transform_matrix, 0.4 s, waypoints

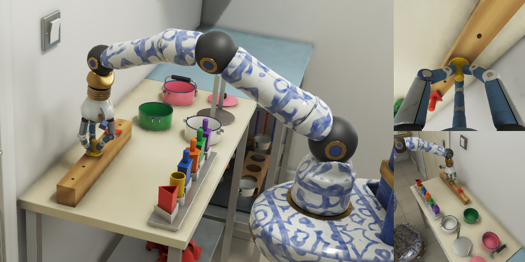R 601 -290 90, 6 -8 -99, 94 -33 8, 11, tips 0 -14 146, 11 7 147, -11 6 146. Base. Camera 612 1194 885, -17 -88 -44, -98 14 10
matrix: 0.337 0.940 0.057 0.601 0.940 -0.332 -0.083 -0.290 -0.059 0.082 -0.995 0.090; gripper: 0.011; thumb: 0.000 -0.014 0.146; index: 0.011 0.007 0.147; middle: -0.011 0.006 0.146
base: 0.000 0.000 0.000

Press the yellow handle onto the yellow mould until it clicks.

matrix: 0.345 0.937 0.049 0.601 0.937 -0.340 -0.086 -0.290 -0.064 0.075 -0.995 0.091; gripper: 0.000; thumb: 0.000 -0.005 0.142; index: -0.001 -0.001 0.139; middle: 0.000 0.000 0.139
base: 0.000 0.001 0.000
